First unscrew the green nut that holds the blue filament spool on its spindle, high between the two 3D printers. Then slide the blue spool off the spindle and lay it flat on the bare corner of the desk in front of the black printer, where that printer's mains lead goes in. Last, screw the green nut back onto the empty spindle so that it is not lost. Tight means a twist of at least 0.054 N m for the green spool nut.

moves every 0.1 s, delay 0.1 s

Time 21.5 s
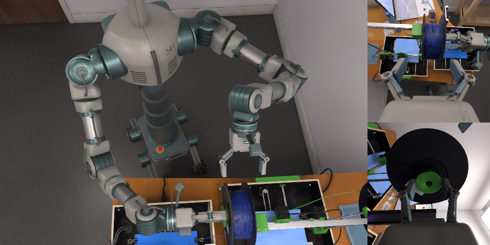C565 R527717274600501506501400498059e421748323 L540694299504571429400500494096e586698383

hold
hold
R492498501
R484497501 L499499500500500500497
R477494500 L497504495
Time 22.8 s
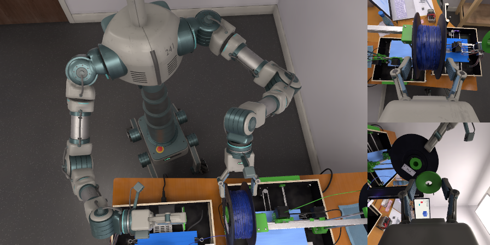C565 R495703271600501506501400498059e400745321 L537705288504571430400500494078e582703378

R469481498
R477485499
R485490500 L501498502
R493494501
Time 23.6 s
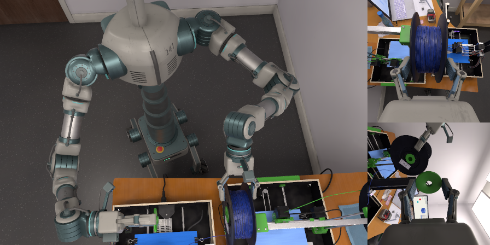C565 R479694269600501506501400497059e391741320 L537706286504571429400500494078e582704378

L501499502500500500460
L500499501500500500460
L500499501500500500490
L500499501500500500490
L500499501500500500490
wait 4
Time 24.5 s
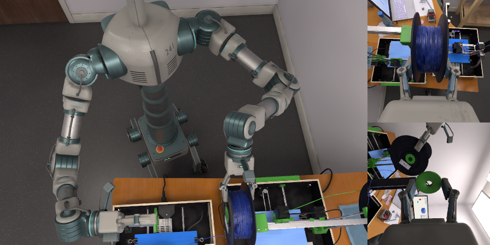C565 R479694269600501506501400497059e391741320 L538706286504571429400500494062e582704378

hold
hold
R501499501
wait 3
L500497502500502500500
L499496504500503500500
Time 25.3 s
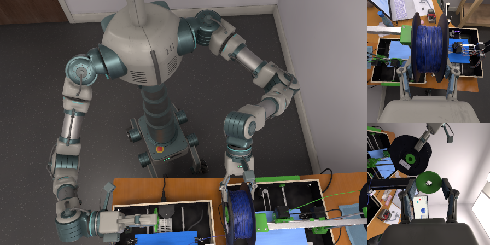C565 R479694269600501506501400497059e391741320 L538706286504571429400500495062e582704378

L499494505499505500500
L498494506499507500500
L498494506499506500500
L497495507500506500500
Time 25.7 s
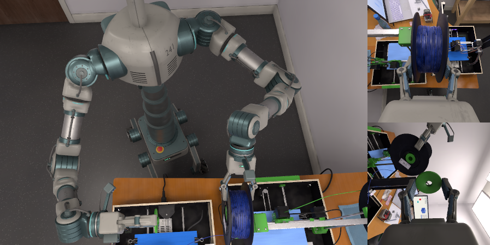C565 R479695268600501506501400497059e391741320 L537705286499571429400500502062e583704379

R500497504 L495495507500505500500
L492496506
L489496506501503500500
L489496506
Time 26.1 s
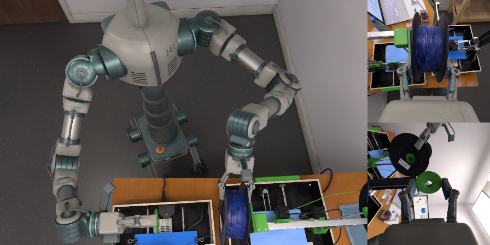C565 R479694268600501506501400497059e391741320 L535705287496570429400500506062e583705379

L493496506
L497496506500501500500
hold
hold
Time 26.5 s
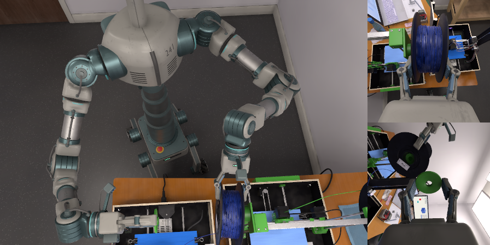C565 R479694268600501506501400497059e391741320 L532705287495570429400500507062e582704378

hold
L492496506
L483496507
L478496508
L476496510501500501500
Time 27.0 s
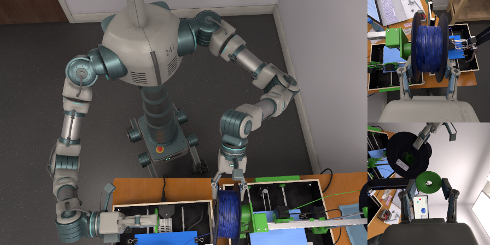C565 R479694268600501506501400497059e391741320 L529705287495570429400500507062e581704377

L477497520501500505500
L478499531500500508500
L483504531498499512500
L486511525498498515500
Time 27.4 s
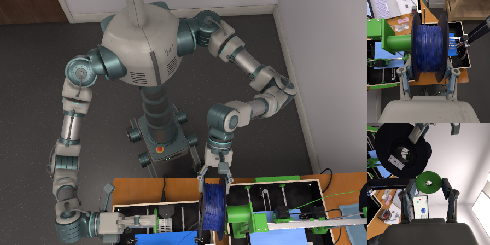C565 R479694268600501506501400497059e391741320 L519706294491571430400494507062e579706375

L490517516498497517500
L491521511498497518500
L492524510498498518500
L492524510497498518500
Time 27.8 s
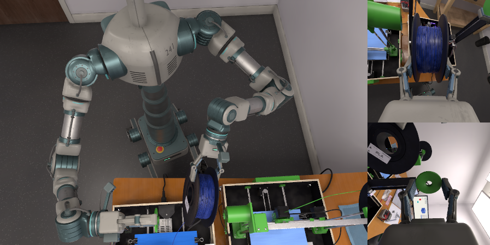C565 R479694268600501506501400497059e391741320 L514715301477566429405470504062e581718382

L492523510498497518500
L492523510498497518500
L492523510498498518500
L493525511498498518500
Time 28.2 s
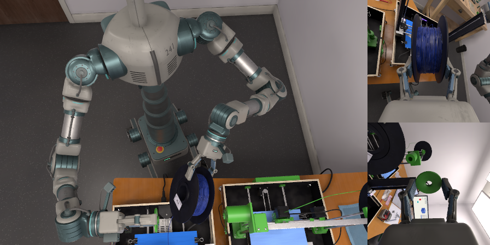C565 R479694269600501506501400497059e391741320 L510725305464558427414448501062e582734392

L493524511498498518500
L492524510498498518500
L491523510498498518500
L490524511498498518500
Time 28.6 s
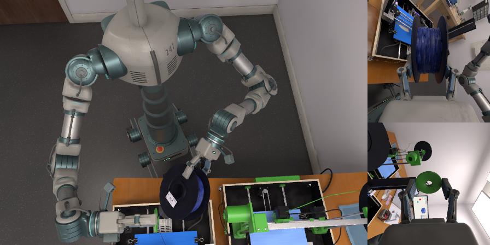C565 R479694268600501506501400497059e391741320 L507738308452545424432427500062e579749406

L487524513498498517500
L483524515499498516500
L478525517499498515500
L475525519498499515500
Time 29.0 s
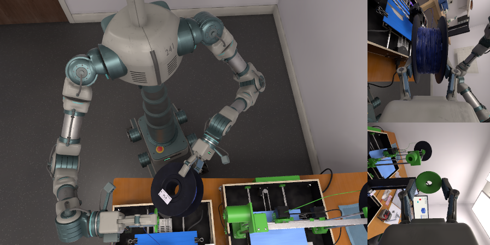C565 R479694268600501506501400497059e391741320 L500751313445529422455411498062e571761419

L471525521498499513500e474521527
L467525522499499512500e469520527
L463525524499500512500e459521531
L463525525498500512500e455518533
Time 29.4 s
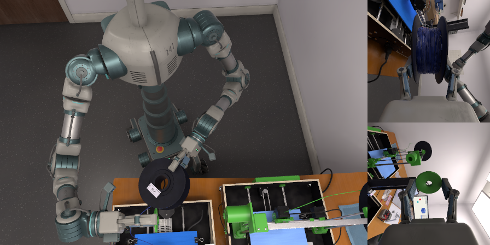C565 R479694268600501506501400497059e392741320 L490762321443519420471404498062e557772433

L462527525498499511500e459513531
L463526524498499511500e469507523
L464527522499499511500e482503513
L468528519499500509500
